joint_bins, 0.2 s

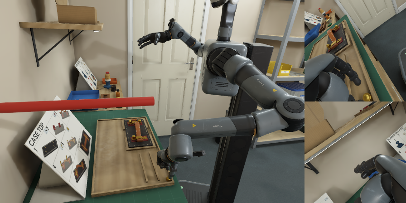R joints 9 81 21 136 -103 52 -75, 461 -118 1330, 35 85 -40, 91 -40 -5, 96, tips 17 -13 122, 29 106 123, 6 107 125, -18 107 121. L joints -53 52 22 123 95 -62 -75, 242 415 875, 0 -1 -100, -50 87 0, 16, tips 17 -24 123, 25 -68 125, 6 -44 75, -13 -40 67. Torso joints 752. Base. Camera 218 1036 1440, 15 -91 -38, -98 -19 5

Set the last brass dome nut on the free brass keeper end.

128 128 129 128 128 128 128 255 128 128 128 128 128 128 128 128 128 128 128 128 130 127 125 125 127 129 125 41 128 128 128 128 128 128 128 128 128 128 128 128 128 128 128 128
